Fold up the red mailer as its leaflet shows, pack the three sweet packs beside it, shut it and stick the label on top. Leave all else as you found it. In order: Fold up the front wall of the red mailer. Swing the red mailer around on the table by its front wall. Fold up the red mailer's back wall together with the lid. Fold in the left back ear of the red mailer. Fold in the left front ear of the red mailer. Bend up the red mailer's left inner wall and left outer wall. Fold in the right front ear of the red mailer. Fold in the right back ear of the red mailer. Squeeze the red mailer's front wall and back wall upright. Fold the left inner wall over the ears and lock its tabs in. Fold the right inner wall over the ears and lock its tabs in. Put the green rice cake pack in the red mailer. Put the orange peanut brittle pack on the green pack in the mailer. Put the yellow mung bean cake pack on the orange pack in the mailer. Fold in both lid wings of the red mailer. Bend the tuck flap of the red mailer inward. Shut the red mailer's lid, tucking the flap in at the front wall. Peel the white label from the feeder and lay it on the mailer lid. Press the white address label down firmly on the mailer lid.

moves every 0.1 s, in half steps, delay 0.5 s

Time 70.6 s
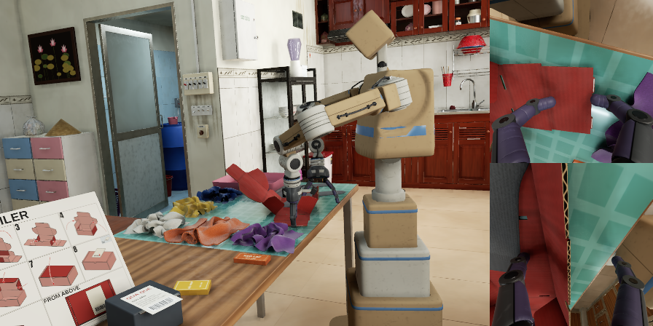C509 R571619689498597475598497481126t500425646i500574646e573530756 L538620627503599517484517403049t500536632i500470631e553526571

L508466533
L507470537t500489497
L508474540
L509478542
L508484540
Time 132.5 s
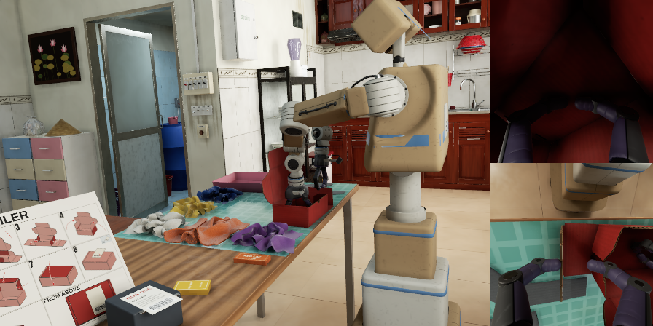C509 R571605683492598485453483413038t500476628i500530631e617521724 L543624643503599516406508467008t500513625i500488628e540524586

R503498499t500498501
R510490513
R518482531
R532496555495500502500
R541524572492500503500
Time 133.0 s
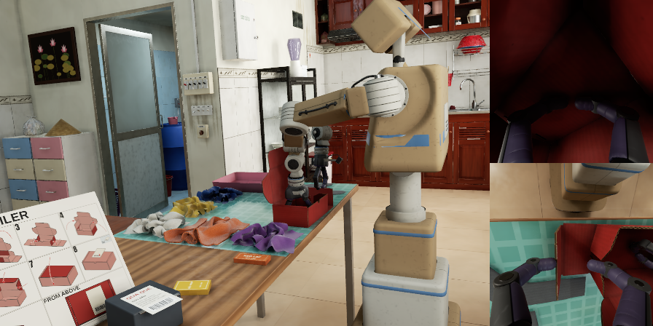C509 R571605683492598485453483413045t500469631i500530631e617521724 L543624643503599516406508467008t500513625i500488628e540524586

R533560558492500503500t500501499
R518584531492500505500
R494568487492500505500t500501499
R479536455493500506500e475524486
R475494449492500505500e480504492
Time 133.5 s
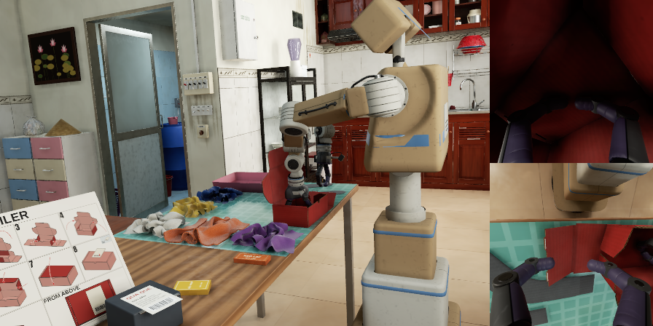C509 R576605692491598482453480414046t500468631i500530631e624520729 L543624643503599516406508467008t500513625i500488628e540524586

R479466460488500508500
R481470460
R480486453497500501500
R478500453503500497500
R477502459508500497500
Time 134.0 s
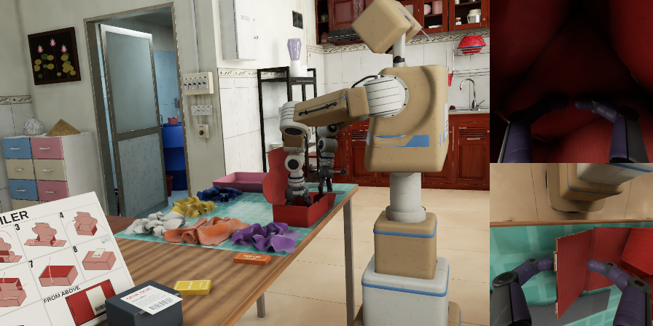C509 R576619691487596474455471416045t500469630i500530631e629528729 L543624643503599516406508467008t500513625i500488628e539524586

R482484463503500499500t500501499
R485460466497500503500t500501500i500499500
R484452464494500504500t500505500i500496499
R481454460492500505500t500508499i500493498
R478460453490500505500t500507499i500501500
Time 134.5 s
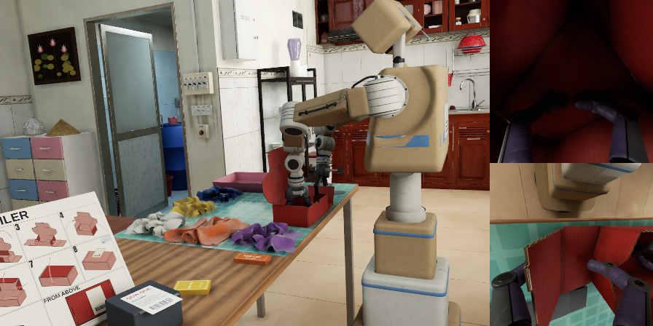C509 R571616681485595472455469416046t500468631i500530631e625528727 L543624643503599516406508467008t500513625i500488628e539524586

R478468453490498505500t500506499
R475476447490498505500
R478484453490500505500t500503502
R496498488497500501500
R518512531505500498500e515496510
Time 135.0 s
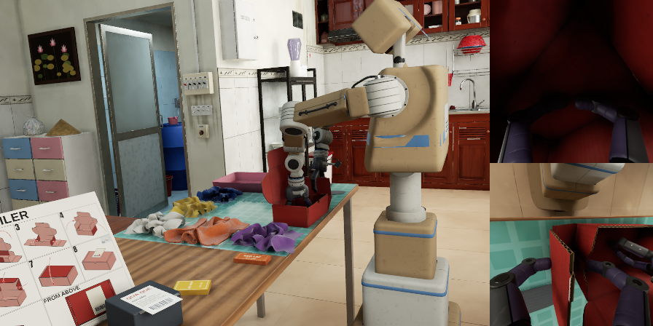C509 R566606674483594470455466418044t500466630i500526629e620526725 L543624644503599516406508467009t500513625i500488628e539524586

R535520559t500499502e541492527
R538516567
R532470555497500501500t500498502
R523418539497500503500t500498500
R527412547495500502500
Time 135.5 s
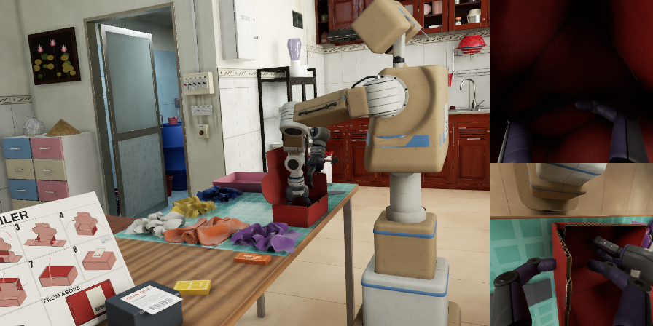C509 R563602668482592466456462419041t500472629i500530630e617525724 L543624644503599516406508467009t500513625i500487628e540524586

R539434571t500499499
R544464579496500500500
R538488568
R521500538
R509500514
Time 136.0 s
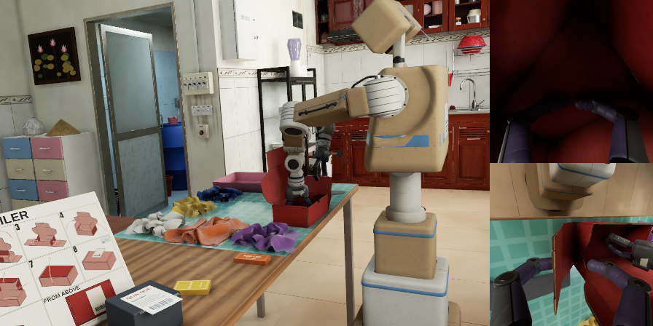C509 R570594681480592465457460419044t500469631i500530630e628520730 L543624644503599516406508467009t500513625i500488628e539524586

hold
R501496496
R501500496
R503524499
R504554501
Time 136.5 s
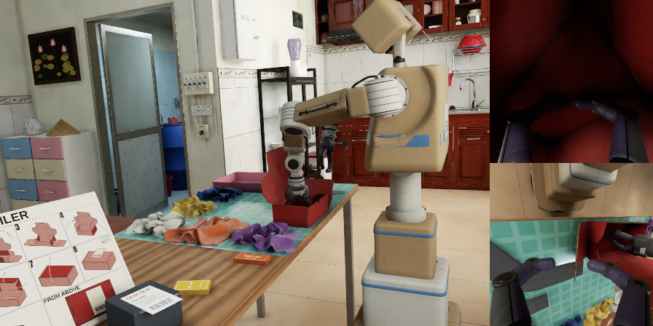C509 R579589697480591463457458420045t500469630i500530630e644515735 L543624644503599516406508467009t500513625i500488628e539524586

R507576505
R507586505
R506584500502502501500e494532493
R504572495
R496530483
R488486470i500502502
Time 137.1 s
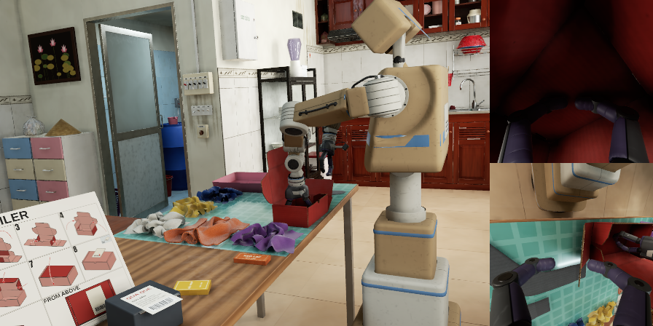C509 R579597697480591463457458420045t500469630i500530630e644520735 L543624644503599516406508467009t500513625i500488628e539524586

R481466460502502501500i500501502
R480460458
R478462457
R478466457i500501501
R476474452
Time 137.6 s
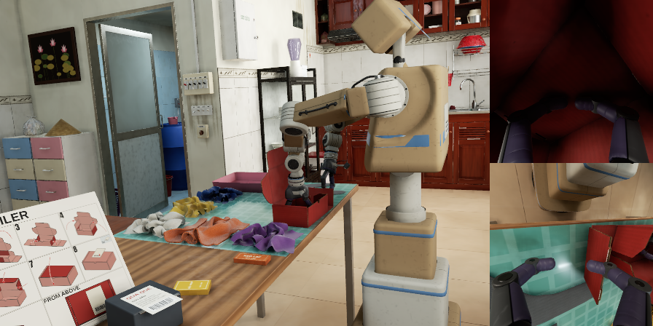C509 R580612697480590463456457421045t500469630i500530630e641525733 L543624644503599516406508467009t500513625i500488628e539524586

R475484449
R474490447
R474490447
R472494446
R472498446501500498500i500503501
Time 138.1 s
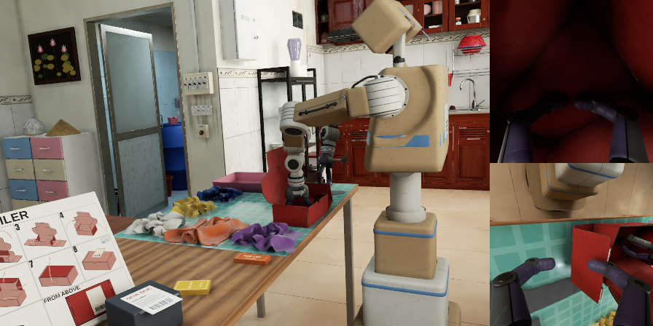C509 R574603686479591463456458421046t500469630i500531631e635523732 L543624644503599516406508467009t500513625i500487628e539524586

R474504447505500498500e443500469
R473508449510500497500i500501499
R476514463521500495500i500500499
R483520478532500495500t500501500
R486522492539502500500
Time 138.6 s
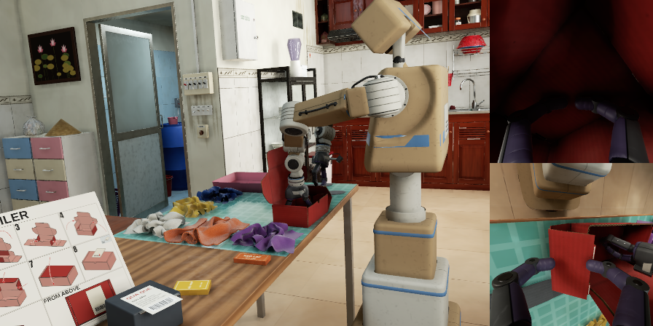C509 R566601673479591463456458421044t500469630i500530631e622525727 L543624644503599516406508467009t500513625i500488628e539524586

R486526497537504504500t500506502i500495500
R482528502535504509500i500494500e451498444
R481530505534504513500t500500505i500496499e455490446
R478532507529502518500t500501505i500493497e463492451
R476534508524502522500t500503506i500490496e474500462
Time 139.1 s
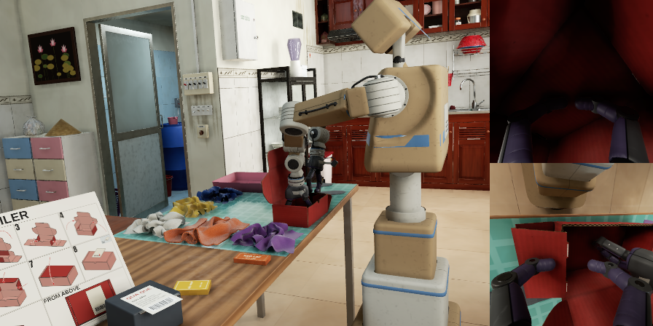C509 R561604664483596477454472416045t500470628i500531631e608524717 L543624644503599516406508467009t500513625i500488628e540524586

R477536510515502523500i500490496e489516474
R477542510511502521500t500503510i500493498
R480550507508500518500t500502511i500495499
R496500499500500500500t500503510 L496500499500500500500
R496502499500500500500t500499513i500501502
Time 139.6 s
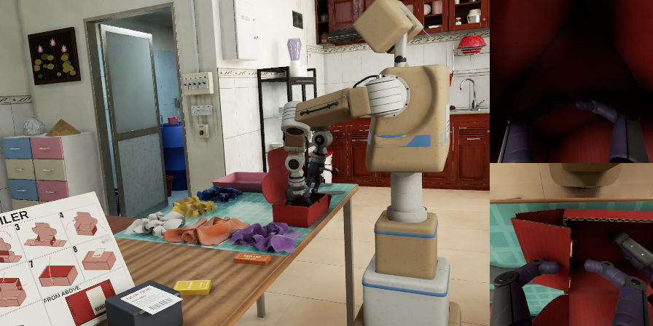C509 R558608667476596511452498412033t500476620i500525630e595519703 L543623644503599516406508468009t500514626i500487628e540524587

Rt500494510i500508504
Rt500491509i500511504 L503502499
Rt500490510i500509503
Rt500490511
Rt500490512
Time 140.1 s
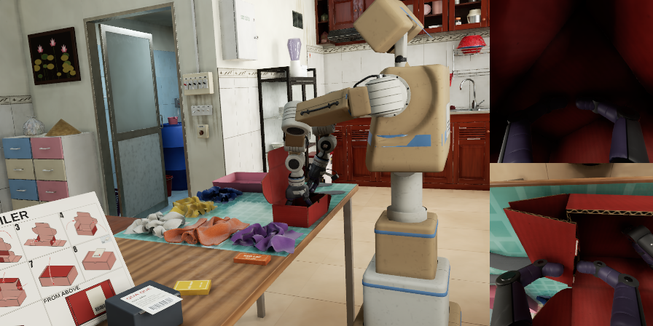C509 R556608670467592522451503413015t500483620i500514626e592518698 L543623644502599516406508468011t500514627i500486629e540524587

Rt500489513
Rt500488514
Rt500486514
Rt500485514
Rt500485514
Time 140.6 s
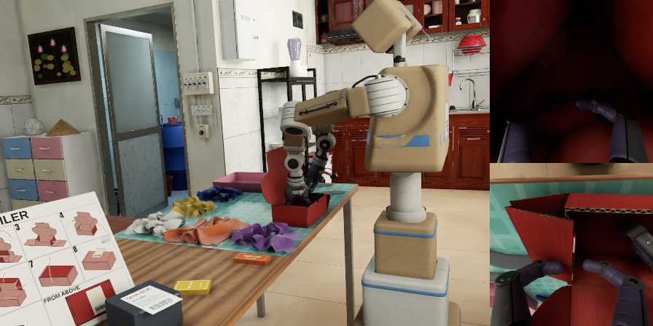C509 R555607669467592521451502413027t500481621i500524630e592518698 L543623644502599516406508468011t500514627i500486629e540524587

Rt500485513
Rt500485513
Rt500485513
Rt500485513
Rt500483513i500502500
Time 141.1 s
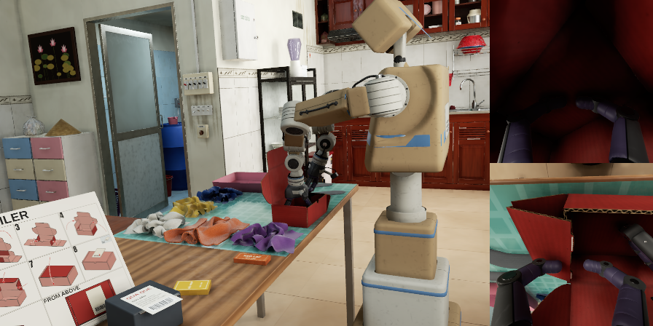C509 R555606669467592522451503413030t500479625i500525631e591517698 L543623644502599517406508468011t500514627i500486630e540524587

R503504503t500472515i500514510e503496508 L503504499
R506478502t500465517e497456501 L503508499
R511450498490498498500t500472508i500512508e505428515
R523424496481498495500t500487502e526422542
R533422502466496489500t500501499
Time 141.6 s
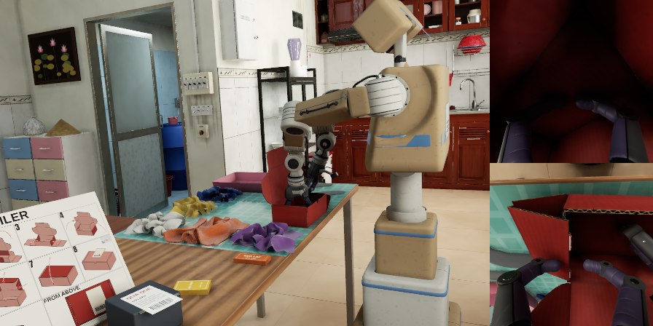C509 R555606669467592522451503413032t500477626i500525631e591517697 L543623644502599517406508468011t500514627i500486630e540524587

R539430511451492483500t500510498
R548448536439490485500t500517497
R557476569436490494500t500515498
R557496585441492503500
R550504582450496506500t500505500
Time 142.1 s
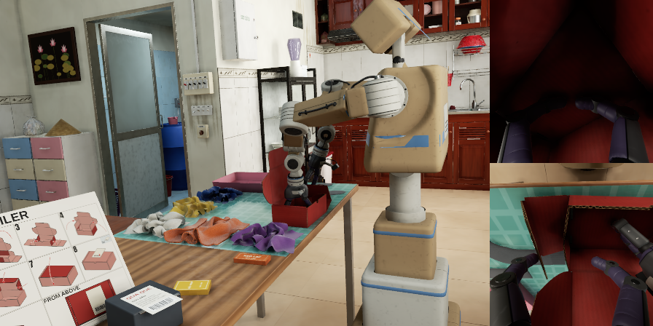C509 R558595668469594513452496412084t500439644i500540641e596502706 L543623644502599516406508468011t500514627i500486629e540524587

R533502554468498505500t500502500
R514500520486500503500
hold
hold
hold
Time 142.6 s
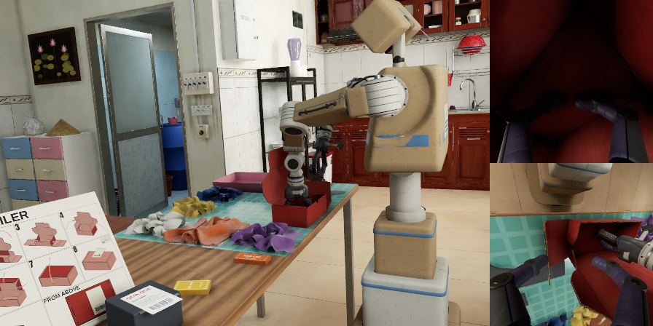C509 R570587680476591467457459419066t500458640i500540641e630507731 L543623644502599516406507468011t500514627i500486629e540524587

hold
hold
R503498499
hold
hold
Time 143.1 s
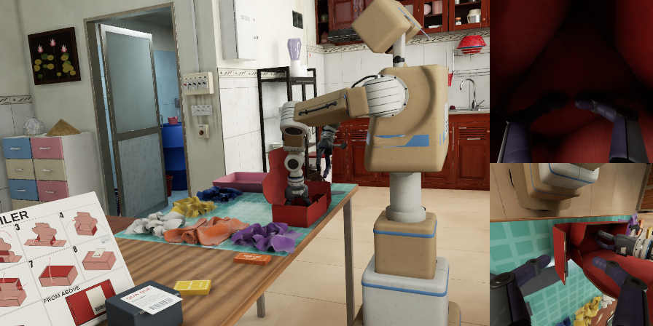C509 R574588686474585454459447426064t500460640i500540641e642510735 L543623644502599516406508468011t500514627i500486629e540524587

R502500501i500498498
R508512518500498500500t500504494i500495493 L502508494
R516528536498498499500t500505494 L502510494
R517544543497498501500i500495494
R515554538497498503500i500495495
R510564523494500504500t500501499
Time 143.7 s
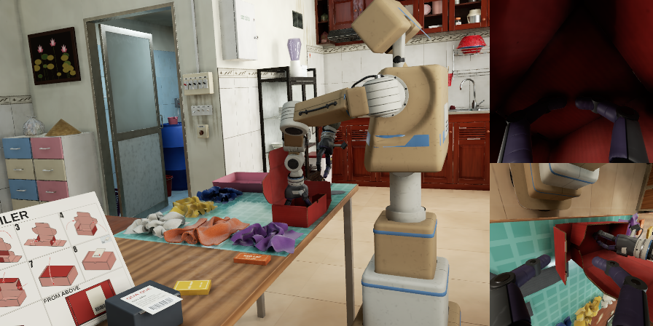C509 R574588687474585454459447426063t500460640i500540640e643511735 L543623644502599516406508468011t500514627i500486629e540524587

R503566508494500504500t500501498
R495550485494500504500t500502496
R486532469492500505500t500503496
R480514458491500507500t500501501i500498499
R476504452489502506500t500503501i500494498
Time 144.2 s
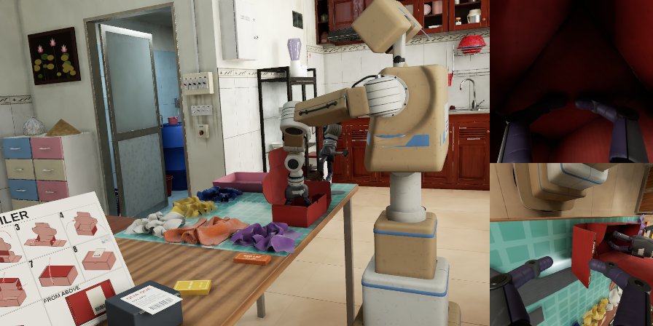C509 R578601696473582450461443428050t500465634i500531631e646516735 L543623644502599516406507468011t500513626i500486629e540524587

R475500447486502508500t500505501i500491497
R475504449486500509500t500505498i500493498
R477508455484500509500t500500498i500506502
R479506460484500509500i500510503
R480498464i500512504e482512491
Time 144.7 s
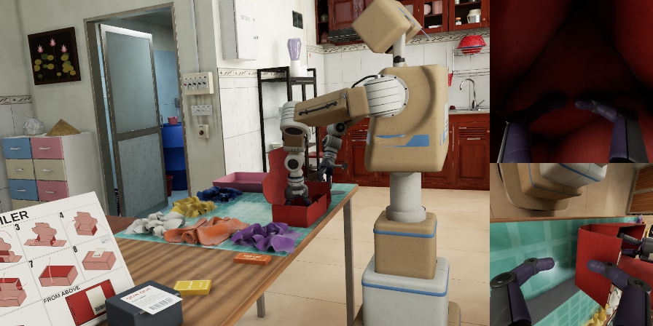C509 R574609689470577443464436433044t500467632i500528630e642524734 L543623644502599516406507468011t500513626i500486629e540524587

R482492465500502500500i500509503e477500493
R483484466513500494500t500499500
R485480468521500489500t500498501i500501500
R485480468529500486500t500502501i500492498
R483482466534500483500t500505500i500486496
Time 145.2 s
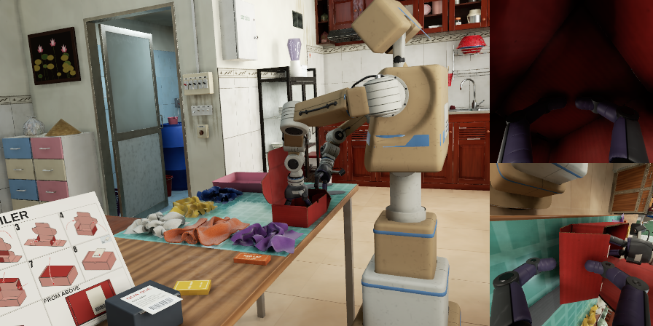C509 R567610678465567434468425442044t500470630i500530630e638530731 L543623644502599516406507468011t500513626i500486629e540524587

R482486463538500480500t500508498i500485495
R482492463540500481500t500505498i500491497
R483500472550502483500t500507497i500494499
R484508481556502488500t500504499i500498502e389462411
R484508492552502499500i500500502e412474416
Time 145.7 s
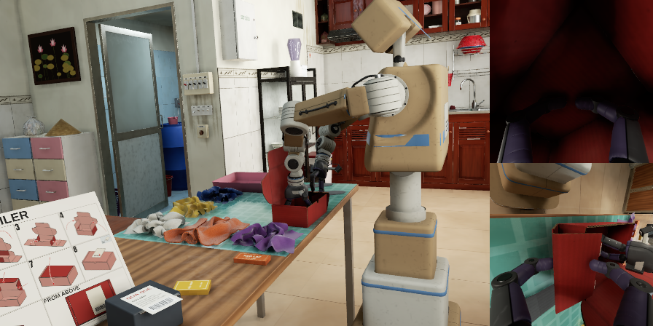C509 R563607670473582449461442428043t500469631i500529630e626524728 L543623644502599516406507468011t500513626i500486629e540524587

R484508496542504508500t500502500i500502502e442492434
R490506498523502507500t500502500i500503502e468498460
Re486498482
Rt500502500i500502501
Ri500502501
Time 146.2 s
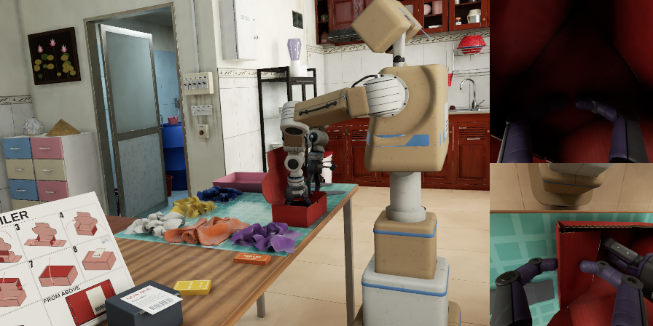C509 R559608665483598488455482413030t500473630i500520628e601516711 L543623644502599516406507468011t500513626i500486629e540524587

R497500497502500501500i500501500
R494504500511502504500t500505499i500496499
R488510504520502508500t500508497i500492496
R484514507523502513500t500509497i500489496
R484516507521504517500t500510497i500490496
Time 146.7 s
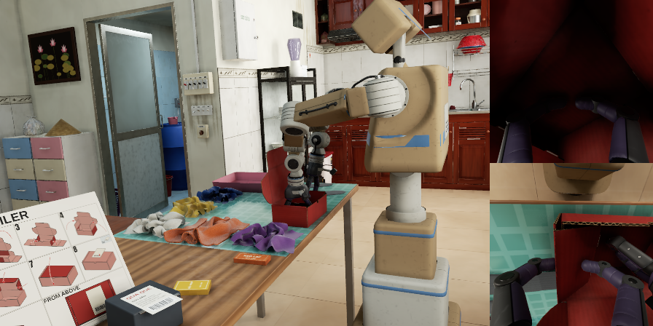C509 R558609666480598499455489412033t500472630i500522629e597516707 L543623644502599516406507468011t500513626i500486629e540524587

R484516509518502520500i500493498
R483520511514500520500i500494500
R486524509511500517500t500507499i500495500
R488528508508502514500t500507499i500494500
R493532506506502511500
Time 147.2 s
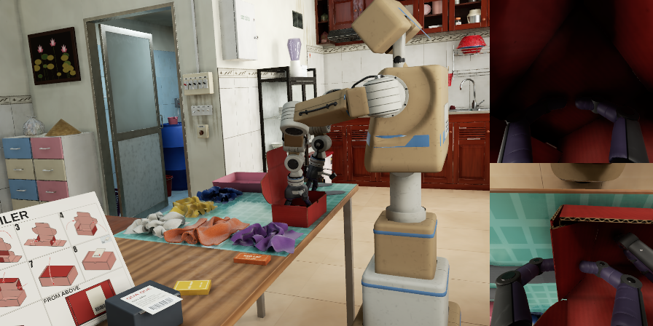C509 R555611668473596512454498411026t500475629i500518626e593516702 L543623644502599517406507468011t500513626i500486629e540524587

R499534504504500506500
R503528503503500503500
R505522504503500503500
R506516502
R506512502t500506499i500492498
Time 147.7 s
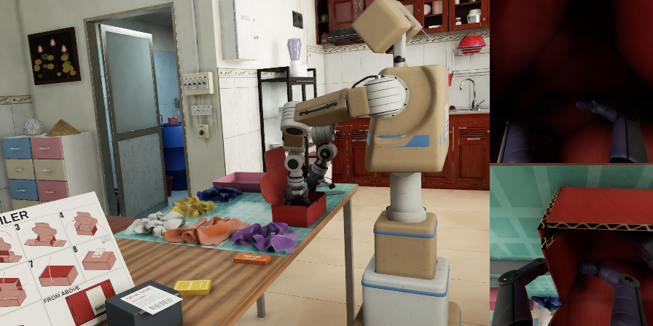C509 R551616670458588522453500412019t500479628i500515625e592523697 L543623644502599517406507468011t500513626i500486629e540524587

R507508505
hold
hold
Rt500505499i500491497
hold
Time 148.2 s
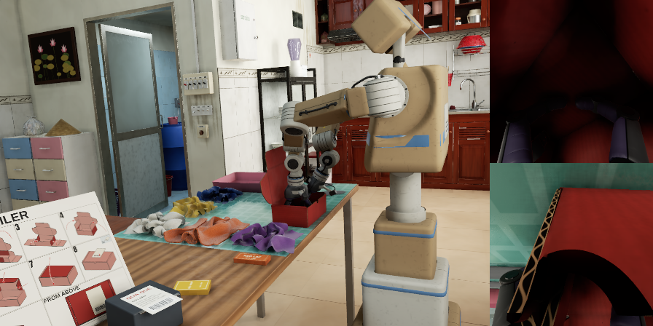C509 R551620671456587523453500412017t500481628i500514626e592526697 L543623644502599517406507468011t500513626i500486629e540524587

hold
R506506502502500501500
R507504505511502511500t500505499i500490496
R507504505520504521500
R507506505520504525500i500489496
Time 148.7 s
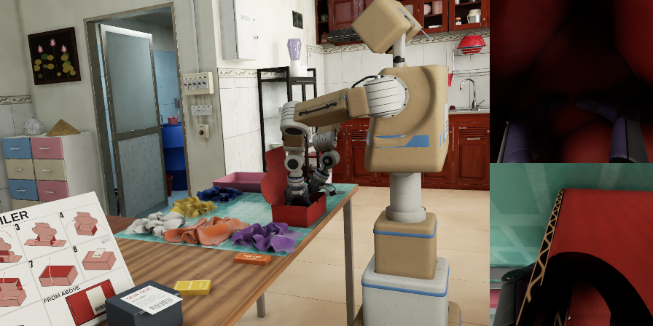C509 R551621671456587523453500412014t500483628i500514627e593526697 L543623644502599517406507468011t500513626i500486629e540524587

R505510504515502521500t500506498i500488495
R507518505509500514500t500508496i500489496e501524477
R507522505t500509496e502516488
R507526505i500494498
R507526505
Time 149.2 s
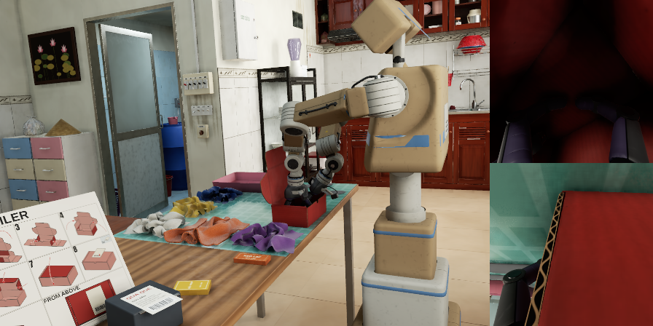C509 R551620672448579531452502412012t500484628i500513627e592529694 L543623644502599517406508468011t500513626i500486629e540524587

hold
hold
hold
R507514505494492504500t500504499i500497499
R504506506486490499500t500500499i500499500e512476547
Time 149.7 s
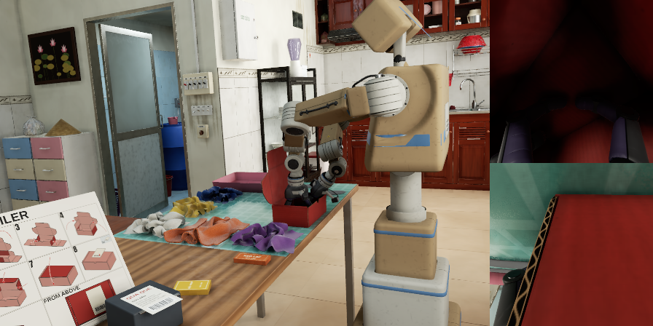C509 R551621672445575536450505414005t500485628i500507626e591533688 L543623644502599517406508468011t500513626i500486629e540524587

R503502508482490491500t500498500i500502500e518472559
R502496507481492484500t500496500i500505500
R503494503483494483500t500493500i500511501
R504486500487496484500t500496501i500513503
R510462495488498482500t500498501i500512503
R516438491487498478500i500506503 L501504496
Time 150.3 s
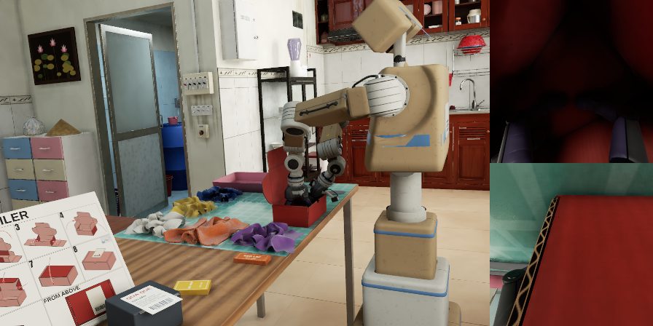C509 R551621672448580532451503413007t500484628i500507626e592530694 L543623644503599517406508468010t500512626i500485629e540524587

R521420489486498475500t500500501i500502502e503428520 L501478496
R525410491483500472500e508418524 L501444496
R535402499475498475500 L501408496t500502502i500499501
R542402508467496481500 L503388493501498498500
R541410516464494488500 L499386480500486496500
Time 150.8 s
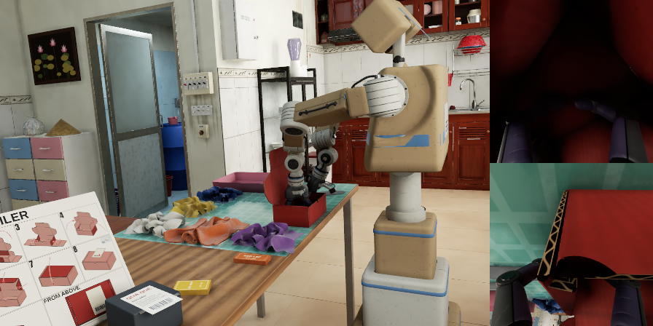C509 R552618672461590521453500412025t500478629i500519629e593523699 L543623644502599516406508468010t500513626i500485628e540524587

R535428516467496491500 L492398460500472494500
R520458510481498495500 L484428436501456492500e457462429
R508482501 L477452416502442488500e453478411
L475468409503438486500e458490404
L477470411503438486500
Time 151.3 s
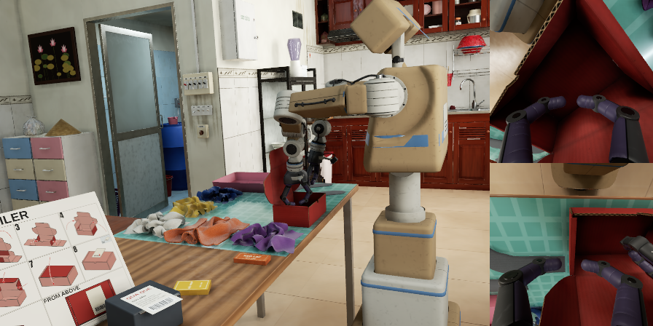C509 R560595671479598501455491411027t500478630i500522630e601504711 L543607644502598517406508467015t500516630i500485630e535512584

L482474426501446487500
L488480444499458491500
L495490470500478496500
L498496489
hold
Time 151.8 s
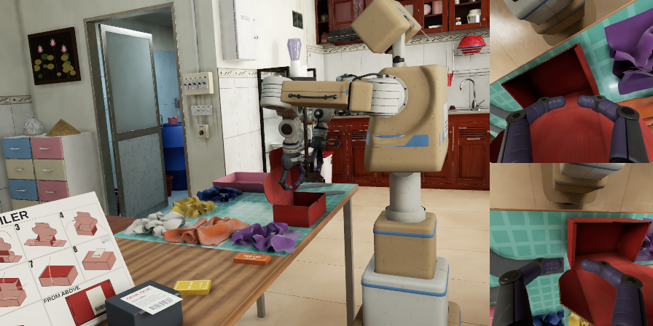C509 R565585673482597486457479412027t500478630i500522630e611501721 L538589627502598521428516432015t500517630i500484631e524503563

hold
L487504478497500501500
L469508453496498500500
L450514431495498502500
L440518418494498504500
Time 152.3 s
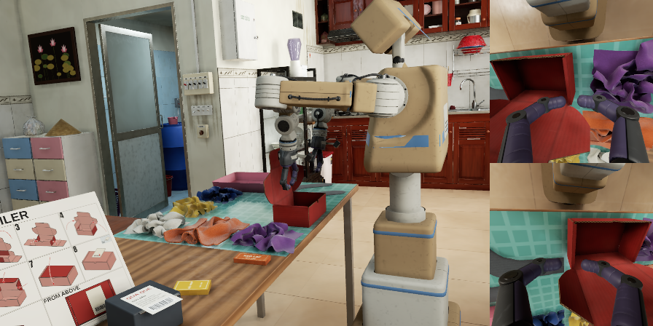C509 R565585673483597486456479412027t500478630i500522630e611501721 L535585615502597523453521414015t500517630i500484631e521502550

L446516425494498504500
L461512442495498502500e501502460
L480504469e502496484
R502498501 L494500489
L502498501499500502500
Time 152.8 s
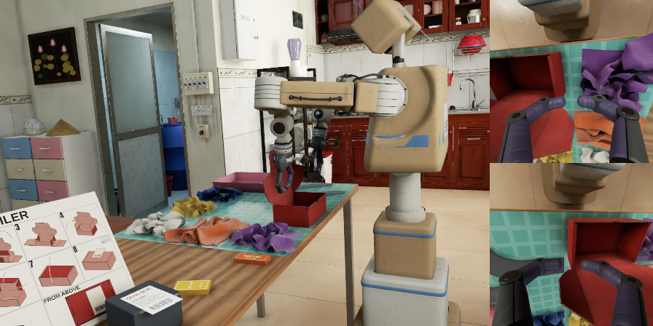C509 R565585673483597486456479412027t500478630i500522630e611501721 L528587607501598520454518413015t500517630i500484631e520503543

hold
hold
hold
hold
hold
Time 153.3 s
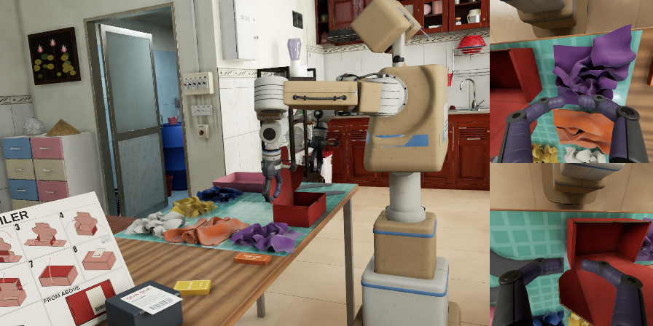C509 R565585673483597486456479412027t500478630i500522630e611501721 L519590595499599517454515412015t500517630i500484631e520504533

L502498501
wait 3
B501503497
B505513490
B510526480
B515538470
B519548462
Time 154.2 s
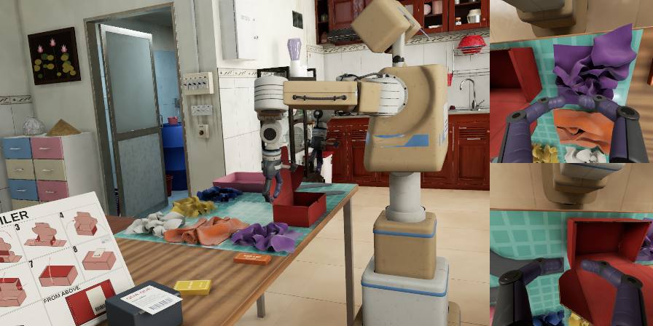C509 R565585673483597486456479412027t500478630i500522630e611501721 L519590595499599517454514412015t500517630i500484631e520504533

B521554457
B522555457
B521552459
B518547464
B514537472
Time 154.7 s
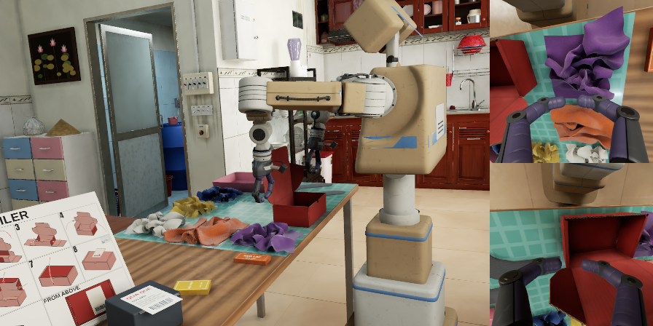C509 R559585667481597487449479416027t500478630i500522630e609501710 L506590594500599517447514416015t500517630i500484631e502504532

B509523482
B504510492
hold
hold
hold
